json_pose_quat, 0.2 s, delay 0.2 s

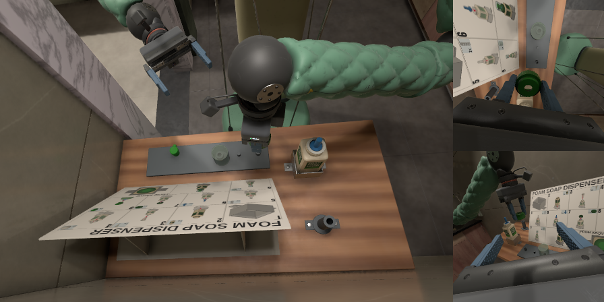R 391 -183 229, 74 66 -7, 67 -75 -1, 110. L 523 -7 203, 0 0 -100, -100 5 0, 48. Camera 752 8 690, -36 -15 -92, -12 99 -12
{"right": {"position": [0.391, -0.183, 0.229], "rotation": [0.246, -0.685, -0.258, -0.636], "gripper": 0.110}, "left": {"position": [0.523, -0.007, 0.203], "rotation": [0.000, -0.688, 0.726, -0.003], "gripper": 0.048}}

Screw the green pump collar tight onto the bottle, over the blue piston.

{"right": {"position": [0.391, -0.184, 0.229], "rotation": [0.245, -0.684, -0.258, -0.636]}, "left": {"position": [0.520, 0.046, 0.222], "rotation": [-0.003, -0.677, 0.736, 0.000], "gripper": 0.044}}
